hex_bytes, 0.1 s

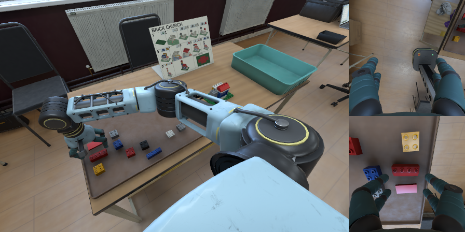R -316 503 261, -5 100 8, -86 0 -52, 72, tips 18 -44 131, 19 44 131, -19 43 131, -19 -43 131. L -482 242 -65, 0 100 0, 72 0 70, 112, tips 19 66 131, 19 -66 131, -19 -66 131, -19 66 131. Head -44 50. Camera 556, 0 77 64, 100 0 0

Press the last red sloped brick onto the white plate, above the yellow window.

8027F884A8008008006ED8007D080080084B8018008478018007BB801800800800800800800000800800800800800800800800800800800800800800
